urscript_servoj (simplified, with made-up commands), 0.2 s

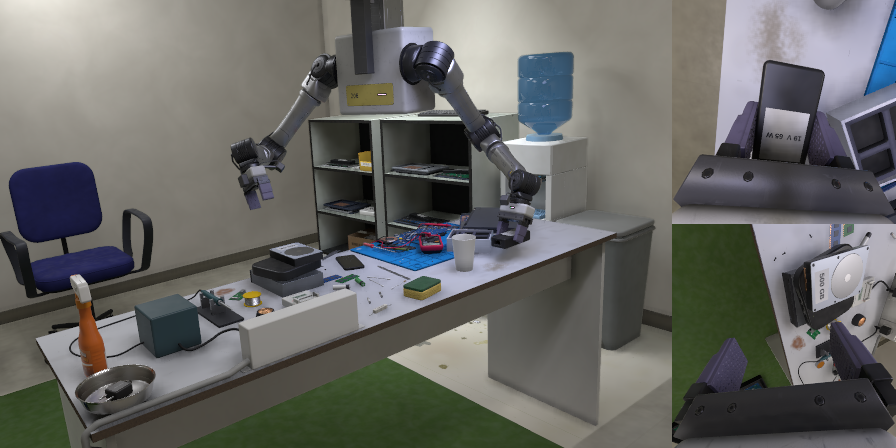R joints 26 31 -38 102 57 -84 51, 481 -147 973, 7 42 -91, 16 89 42, 94. L joints -50 -3 49 106 -118 60 -71, 9 474 821, 42 -7 -90, -16 -99 0, 55. Torso joints 506. Base. Camera 1633 1329 1338, -69 -68 -24, -69 72 -7
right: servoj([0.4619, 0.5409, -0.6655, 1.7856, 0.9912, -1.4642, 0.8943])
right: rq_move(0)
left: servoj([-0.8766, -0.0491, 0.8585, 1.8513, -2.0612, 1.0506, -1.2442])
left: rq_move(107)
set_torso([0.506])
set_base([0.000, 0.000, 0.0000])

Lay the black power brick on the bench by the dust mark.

right: servoj([0.4613, 0.5402, -0.6660, 1.7847, 0.9907, -1.4632, 0.8937])
left: servoj([-0.8455, -0.0569, 0.8538, 1.7916, -2.0727, 1.0099, -1.2467])
left: rq_move(134)
